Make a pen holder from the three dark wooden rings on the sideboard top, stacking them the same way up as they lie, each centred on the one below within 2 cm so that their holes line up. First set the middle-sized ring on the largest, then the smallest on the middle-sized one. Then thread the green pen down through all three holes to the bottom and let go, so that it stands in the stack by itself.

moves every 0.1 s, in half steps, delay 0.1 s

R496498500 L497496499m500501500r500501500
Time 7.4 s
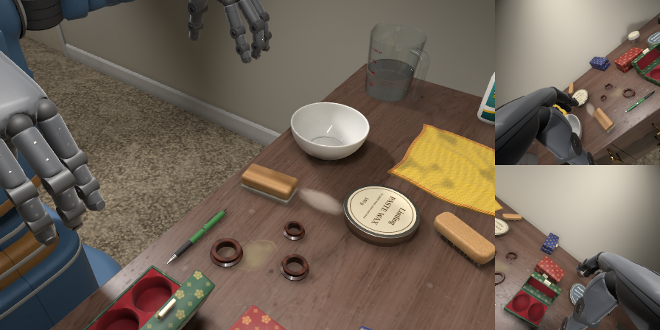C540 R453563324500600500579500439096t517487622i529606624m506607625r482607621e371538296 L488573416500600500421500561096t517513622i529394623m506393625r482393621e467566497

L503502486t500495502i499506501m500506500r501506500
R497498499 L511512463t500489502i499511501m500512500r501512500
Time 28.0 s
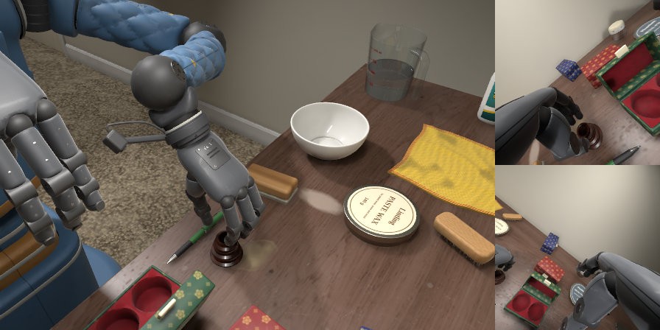C540 R453563324500600500579500439096t517487622i529606624m506607625r482607621e371538296 L487616359500600500420500561033t516478623i526428625m506428625r485427621e476589450

hold
hold
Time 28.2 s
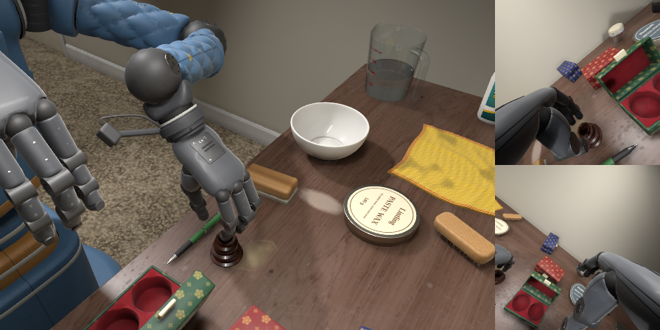C540 R453563324500600500579500439096t517487622i529606624m506607625r482607621e371538296 L487616359500600500421500561033t516478623i526428625m506428625r485427621e476589450

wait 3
Lt500504501i500495501m500504498r500501499
Lt500515502i501484502m500517487r501513493
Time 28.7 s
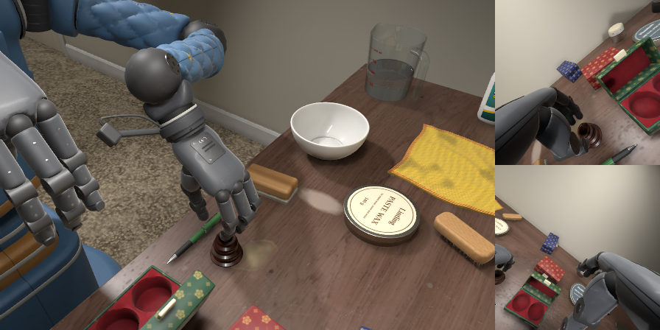C540 R453563324500600500579500439096t517487622i529606624m506607625r482607621e371538296 L487616359500600500421500561034t516479624i526427625m506429624r485428621e476589450

Lt500525501i502476501m500526470r502529476
Lt501527499i502476499m500523461r502530456
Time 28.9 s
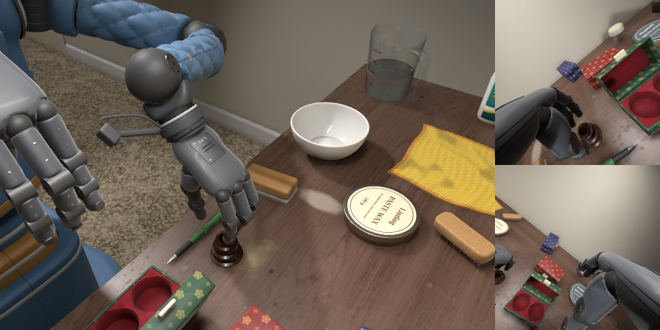C540 R453563324500600500579500439096t517487622i529606624m506607625r482607621e371538296 L487616359500600500420500561046t516492626i527413627m506446610r486442613e476589450

Lt501521496i502483497m500510469r501517459
Li501491498m500502480r500505474
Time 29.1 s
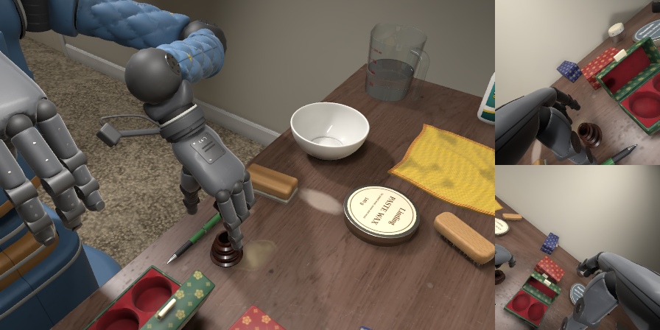C540 R453563324500600500579500439096t517487622i529606624m506607625r482607621e371538296 L487616359500600500420500561063t517507624i529398625m506456585r487460580e476589450

Lm500500491r500499489
Lm500500495r500500494
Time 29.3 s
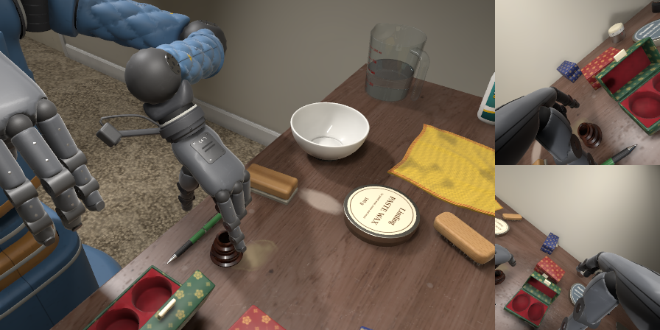C540 R453563324500600500579500439096t517487622i529606624m506607625r482607621e371538296 L487616359500600500420500561069t517512622i529396624m506456577r487460571e476589450

Lt500494502i500501501
L488498503505496496500t500486502i499507501r500500498
